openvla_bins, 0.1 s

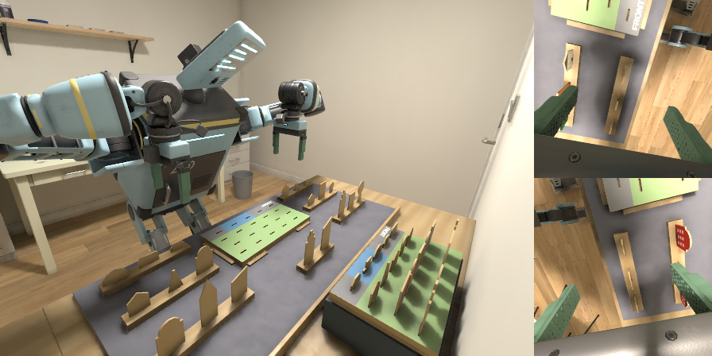R -226 29 607, -3 93 36, 76 26 -60, 106. L 76 -88 931, -3 93 36, -75 -25 61, 100. Base. Camera 444, 3 -93 -36

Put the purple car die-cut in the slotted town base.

128 140 133 128 128 127 153 127 138 133 128 128 128 140 128 128 128
